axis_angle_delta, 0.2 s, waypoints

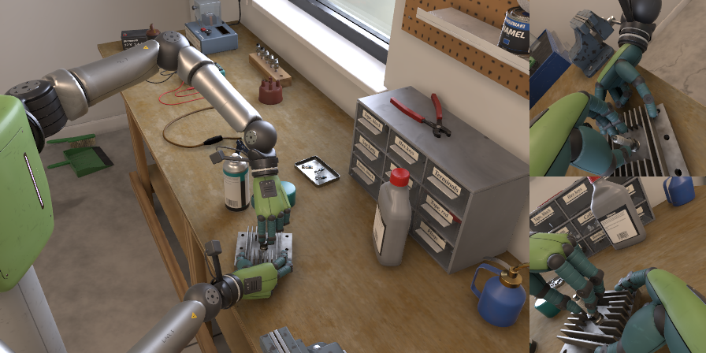R 539 171 35, -11 91 -40, 99 12 1, 79, tips 16 1 125, 24 95 126, 7 96 126, -10 43 56, -22 42 51. L 535 213 65, 0 0 -100, -36 93 0, 16, tips 16 -31 124, 23 -62 125, 6 -63 125, -10 -41 65, -21 -39 60. Camera 682 -644 887, -13 79 -60, 99 16 -1

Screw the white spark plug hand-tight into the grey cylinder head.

right position: 0.0 0.0 0.0; rotation: -0.13 0.98 -0.13 0.2; gripper: 6.4; thumb: 0.1 1.1 0.1; index: 0.0 -0.6 0.1; middle: -0.1 -0.5 0.0; ring: 0.0 -0.1 0.0; little: 0.0 0.0 0.0
left rotation: 0.00 0.00 1.00 15.5; gripper: 1.6; thumb: 0.0 0.0 0.0; index: 0.0 0.0 0.0; middle: 0.0 0.0 -0.1; ring: 0.0 0.0 -0.1; little: 0.0 0.0 0.0
